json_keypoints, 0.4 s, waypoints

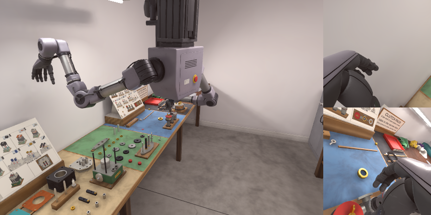R 364 -456 978, -1 -3 -100, 83 -56 0, 48, tips 15 17 124, 23 79 125, 5 80 125, -11 40 66, -27 37 59. L 593 424 1370, 0 0 -100, -100 0 0, 96, tips 15 12 123, 26 -105 124, 5 -106 125, -16 -106 122, -40 -102 103. Base. Camera -589 918 1618, 56 -75 -35, -80 -60 0
{"right": {"points": [365.4, -453.2, 1097.8, 335.7, -437.4, 977.8, 391.7, -475.2, 978.0], "thumb": [14.9, 16.7, 124.2], "index": [23.4, 78.7, 125.5], "middle": [5.0, 79.9, 125.1], "ring": [-11.3, 39.8, 65.6], "little": [-27.0, 37.5, 59.5]}, "left": {"points": [592.6, 424.1, 1489.7, 534.5, 423.9, 1369.7, 650.5, 423.9, 1369.7], "thumb": [15.0, 12.0, 123.1], "index": [25.9, -105.4, 124.4], "middle": [5.0, -106.2, 125.3], "ring": [-16.1, -106.3, 121.7], "little": [-39.7, -102.0, 103.2]}, "base": [0.0, 0.0, 0.000]}

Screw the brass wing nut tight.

{"right": {"points": [365.8, -455.6, 1097.2, 340.6, -438.0, 977.4, 389.4, -472.0, 976.9], "thumb": [14.9, 19.5, 124.2], "index": [23.4, 74.5, 125.5], "middle": [5.0, 73.1, 125.1], "ring": [-11.5, 39.8, 65.7]}, "left": {"points": [592.5, 424.5, 1490.0, 534.5, 424.5, 1370.0, 650.5, 424.5, 1370.0]}, "base": [0.0, 0.2, 0.000]}
